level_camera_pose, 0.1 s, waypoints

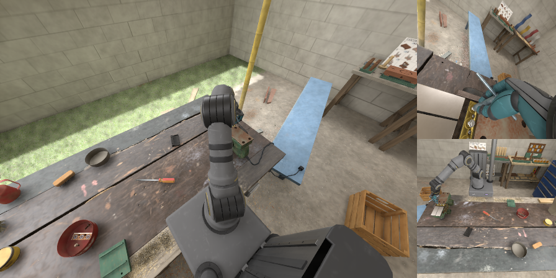R 152 584 595, -17 99 -1, 97 17 16, 2, tips 14 33 105, 20 50 106, 6 45 104. Base. Head -38 52. Camera 1559, 0 78 62, 100 0 0
R538646399483599499597517516002t500500500i500500500m500500500 B500500500 E500500

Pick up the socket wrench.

R537646398500599511599498515000t501510497i498490496m499499499 B500499500
